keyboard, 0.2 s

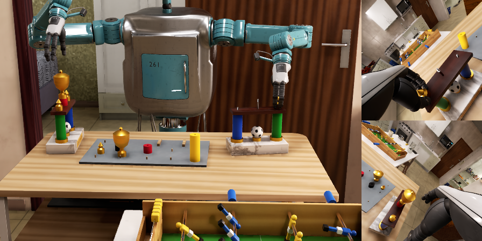R -451 300 1930, 0 100 0, -18 0 -98, 96, tips 15 -12 123, 21 106 124, 4 106 125. L 330 450 1779, 0 100 1, 7 -1 100, 16, tips 15 -30 124, 24 -60 125, 7 -62 125. Base. Camera 617, 0 27 96, 100 1 0

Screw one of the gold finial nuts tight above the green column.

L> e20 x15
